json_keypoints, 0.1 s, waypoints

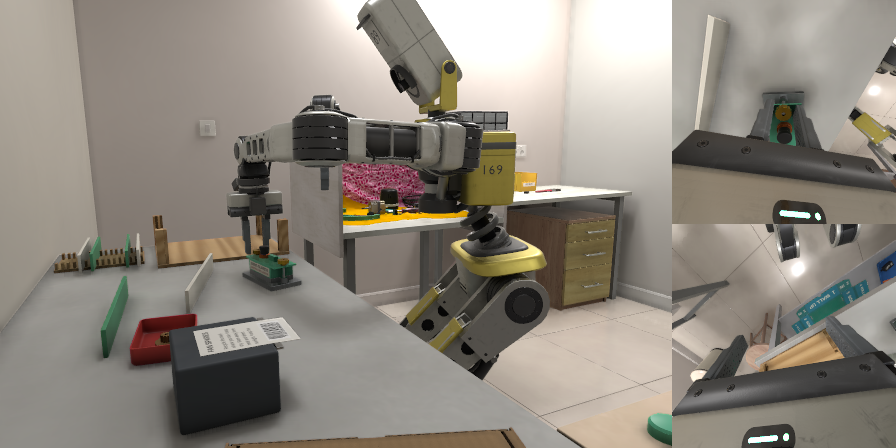R 310 -171 915, 0 0 -100, 0 100 0, 110. L 455 129 805, -1 0 -100, -94 -34 1, 28. Base. Camera 284 1124 1022, 0 -99 -17, -100 1 -2
{"right": {"points": [309.4, -171.4, 1035.0, 309.5, -236.4, 915.1, 309.5, -106.4, 915.0]}, "left": {"points": [456.1, 129.2, 924.9, 432.6, 121.1, 805.1, 478.0, 137.5, 804.8]}, "base": [0.0, 0.0, 0.000]}

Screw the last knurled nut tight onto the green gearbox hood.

{"right": {"points": [310.0, -170.8, 1035.2, 310.1, -235.9, 915.2, 310.1, -105.9, 915.2]}, "left": {"points": [457.9, 130.5, 925.0, 440.7, 112.6, 805.2, 473.6, 147.9, 804.9]}, "base": [0.6, 0.1, 0.000]}
